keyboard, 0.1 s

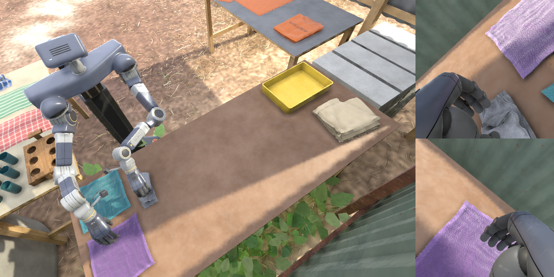R -528 1017 175, 4 100 3, 58 0 -81, 54, tips 15 12 125, 21 82 126, 4 82 126, -13 82 122, -27 84 109. L -458 1086 382, 3 100 -6, -46 7 88, 36, tips 15 -21 124, 21 -72 125, 4 -72 125, -13 -73 122, -28 -75 110. Base. Camera 1959, -8 84 54, 100 9 0

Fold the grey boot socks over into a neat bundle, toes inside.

L> d3 r3 s5 i1
